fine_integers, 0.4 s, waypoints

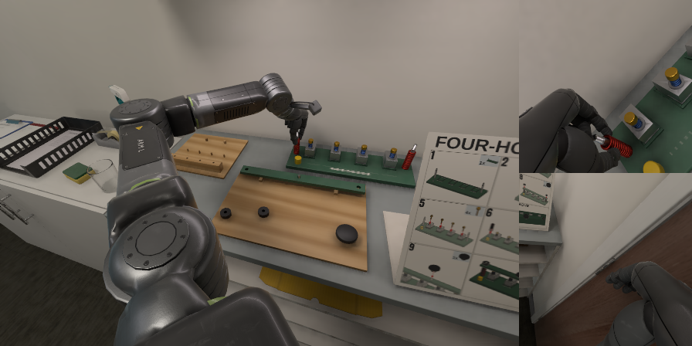R 347 -363 312, 0 0 -100, 100 0 0, 96, tips 15 -12 123, 21 106 124, 4 106 125, -13 107 122, -28 104 102. L 451 592 76, 4 2 -100, -88 -47 -4, 7, tips 16 -30 124, 16 -60 126, 6 -44 66, -10 -42 59, -21 -40 54. Base. Head 62 39. Camera 71 76 492, 31 69 -66, 88 -47 -7
34698,-36263,31172,-22212,-22213,-7,9600,1495,-1196,12309,2111,10564,12424,395,10618,12530,-1255,10668,12163,-2815,10435,10223,45133,59158,7571,-26568,16018,-271,715,1555,-2992,12394,1576,-6005,12557,645,-4409,6621,-1016,-4171,5897,-2144,-4039,5360,0,0,0,10852,6837

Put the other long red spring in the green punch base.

34714,-36237,31175,-22211,-22210,-8,9600,1493,-1193,12310,2112,10562,12425,394,10616,12531,-1256,10666,12164,-2816,10434,10224,45090,59187,7600,-26575,16020,-258,685,1539,-2868,12419,1560,-6050,12544,649,-4397,6707,-1029,-4172,5846,-2170,-4039,5382,-6,7,0,10824,6832
